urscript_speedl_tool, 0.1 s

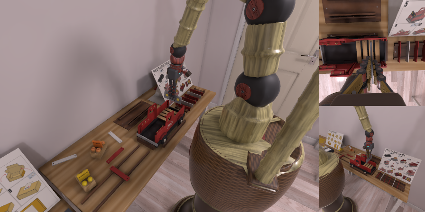R 91 584 898, -3 100 4, 56 -1 83, 4. Base. Camera 799, 1 60 80, 100 -1 0

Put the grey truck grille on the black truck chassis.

speedl(in_tool([0.008, -0.242, -0.060, 0.03, 0.10, 0.01]), a=5)
rq_move(255)
set_base([0.000, 0.000, 0.00])
